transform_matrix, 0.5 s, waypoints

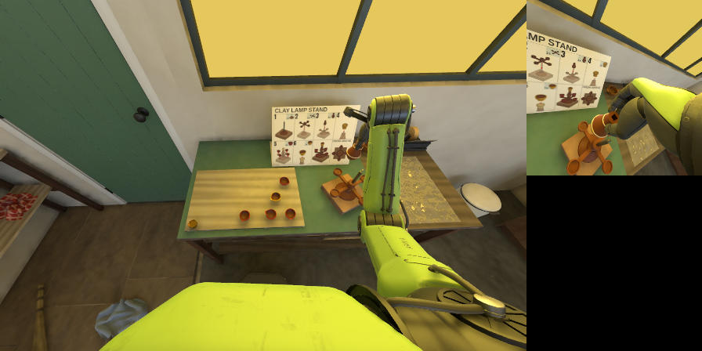R 573 -324 1141, 0 -1 -100, 82 -58 1, 22, tips 15 27 124, 24 64 125, 6 64 126, -10 43 56. Base. Camera 121 1 1584, 56 2 -83, 3 -100 0
matrix: 0.576 0.817 0.002 0.573 0.817 -0.576 -0.013 -0.324 -0.009 0.008 -1.000 1.141; gripper: 0.022; thumb: 0.015 0.027 0.124; index: 0.024 0.064 0.125; middle: 0.006 0.064 0.126; ring: -0.010 0.043 0.056
base: 0.000 0.000 0.000

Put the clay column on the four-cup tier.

matrix: 0.576 0.818 0.002 0.573 0.818 -0.575 -0.012 -0.323 -0.009 0.008 -1.000 1.142; gripper: 0.007; thumb: 0.015 0.048 0.117; index: 0.022 0.053 0.121; middle: 0.006 0.053 0.121
base: 0.000 0.000 -0.067
